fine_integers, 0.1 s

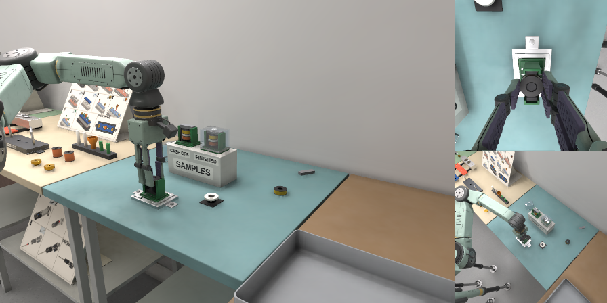R 569 -95 66, 0 0 -100, -100 0 0, 33. Base. Camera 33 -707 397, 77 55 -32, 58 -81 0
56899,-9515,6589,-22191,22215,-75,3277,0,0,0

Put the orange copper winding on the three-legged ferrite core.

56898,-9515,5989,-22183,22238,-50,0,0,0,0
